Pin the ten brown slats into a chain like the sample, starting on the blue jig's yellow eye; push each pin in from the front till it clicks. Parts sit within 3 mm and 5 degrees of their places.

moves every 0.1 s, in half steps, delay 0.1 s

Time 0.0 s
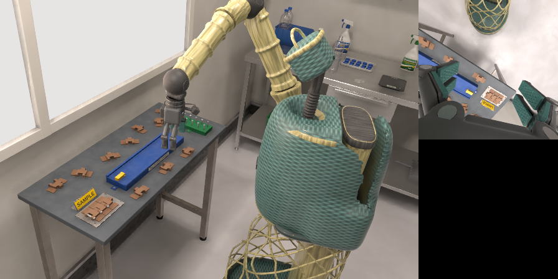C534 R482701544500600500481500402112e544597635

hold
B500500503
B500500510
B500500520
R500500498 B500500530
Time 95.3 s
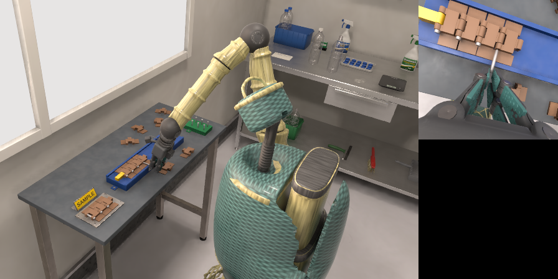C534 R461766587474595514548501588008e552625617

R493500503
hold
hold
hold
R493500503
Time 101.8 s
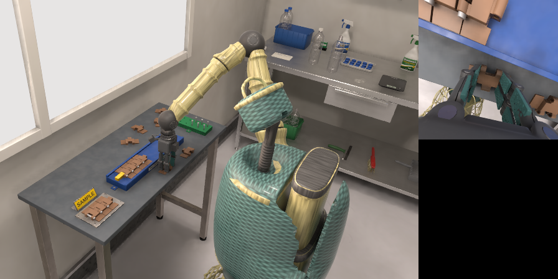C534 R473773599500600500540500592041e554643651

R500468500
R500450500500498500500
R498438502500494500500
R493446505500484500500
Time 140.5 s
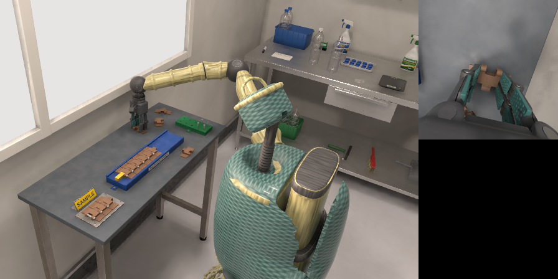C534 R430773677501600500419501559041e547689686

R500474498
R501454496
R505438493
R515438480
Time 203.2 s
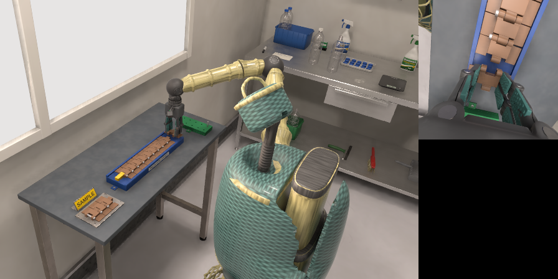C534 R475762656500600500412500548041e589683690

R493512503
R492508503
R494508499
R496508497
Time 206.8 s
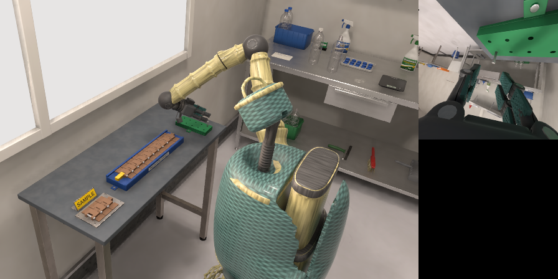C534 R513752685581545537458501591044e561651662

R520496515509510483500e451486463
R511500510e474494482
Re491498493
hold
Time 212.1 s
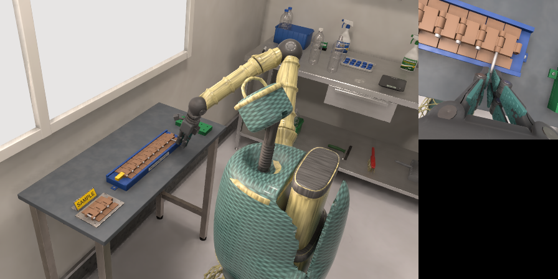C534 R487766637473595514548500588008e601655669

R491500505e495510509
R485500508e491520519
R482500510e489524521
R482500510e491522519
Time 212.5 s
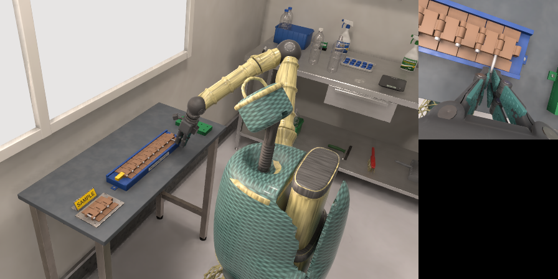C534 R485767638473595514548500588008e600657671

R487498506e492514513
R493500503500500500510
hold
hold
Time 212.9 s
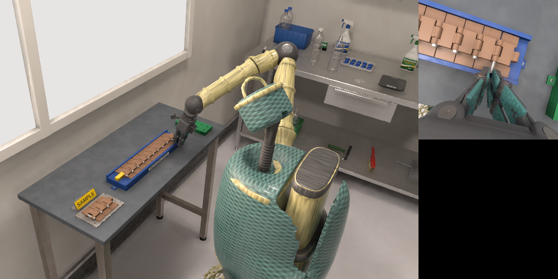C534 R483767639474595514548500588008e598660674

hold
R500500500498500498500
R504500499494500487500
R509498495486500474500
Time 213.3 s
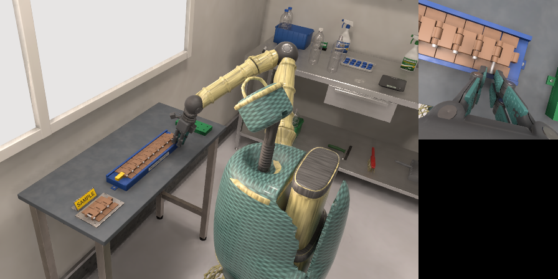C534 R483766639474596514548500588018e598660674

R509498493483500467500
R509496493484500469500
R507496495487498476500
R505498497490498482500
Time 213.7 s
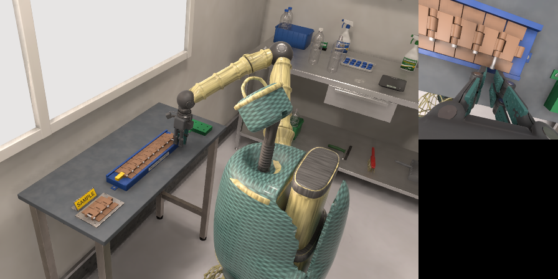C534 R485766639492600504548500588018e592660675

R502500498495500491500
hold
hold
R500500498500500500482
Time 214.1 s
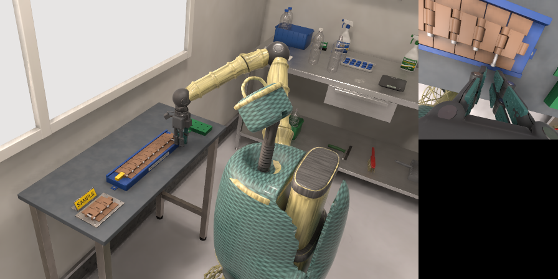C534 R486766638503600498547500588018e589661675

hold
hold
hold
R493500503
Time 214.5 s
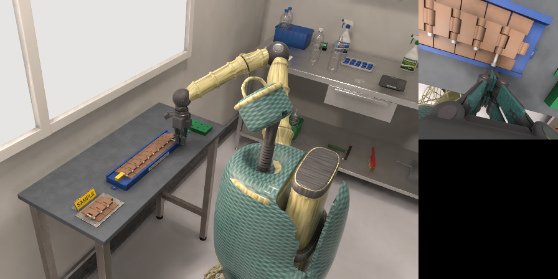C534 R486766638503600498547500588000e589661676

R485500508
R478500511
R476502513
R476502513
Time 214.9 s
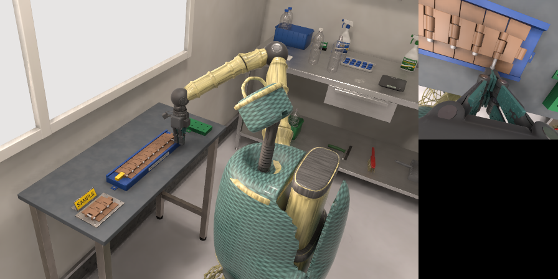C534 R483766639503600498547500588000e586661676

R478500513
R482500510
R485502508
R485502508
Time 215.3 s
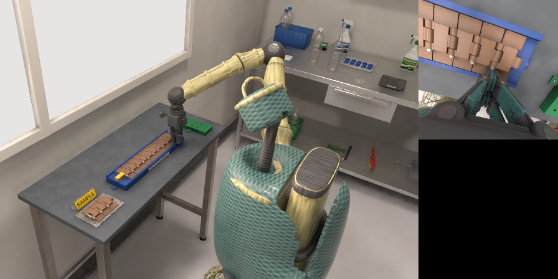C534 R480766641504600498547500588000e583661676

hold
hold
R495502503
R504500499
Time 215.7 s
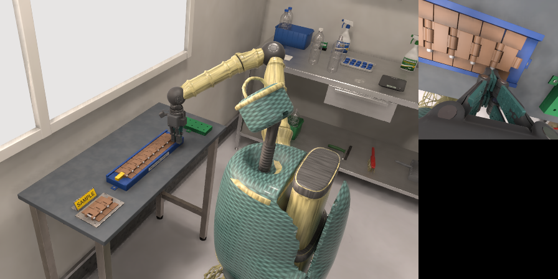C534 R480766641504600498547500588000e583661676

R513496494
R518490488
R518476488
R517464492
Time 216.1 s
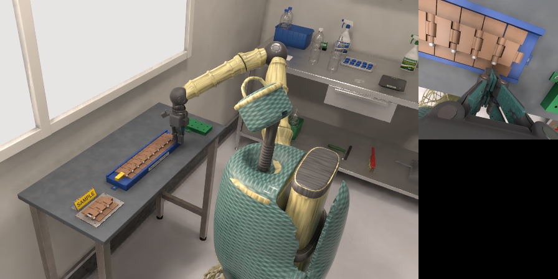C534 R483764639503600499547500588000e586661675

R520450491
R520440487500500500540
R522434485500500500540e539514508
R520434485500500498540e532540529
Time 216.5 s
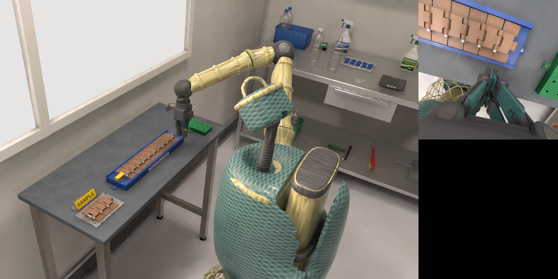C534 R487754638502600499548500588000e594659673

R520442491500500498540e524542530
R515452492500500498540e519534525
R509466491500500500527e510526518
R505480495e504518513
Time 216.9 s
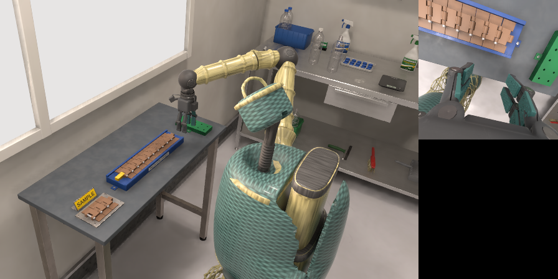C534 R491740635503600499548500588078e600667679

R502492498e501510506
hold
hold
hold
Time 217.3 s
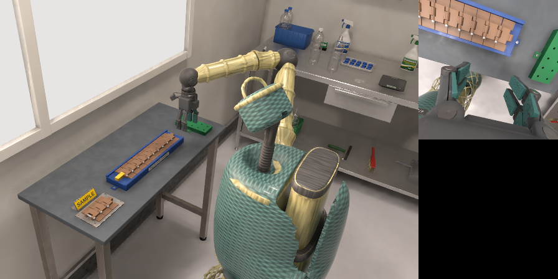C534 R492739635503600499548500588080e601669681

R500500500
hold
hold
hold
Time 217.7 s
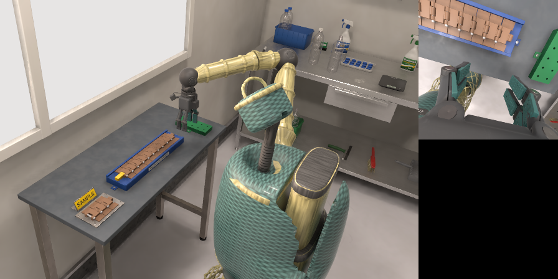C534 R492739635503600499548500588080e601669681

hold
hold
hold
hold
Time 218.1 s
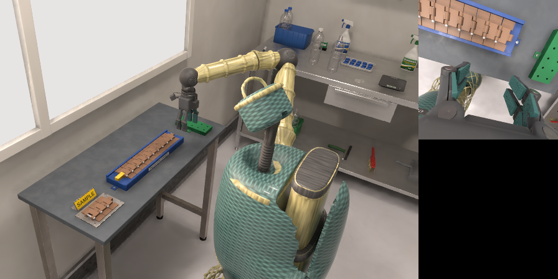C534 R492739635503600499548500588080e601669681

done
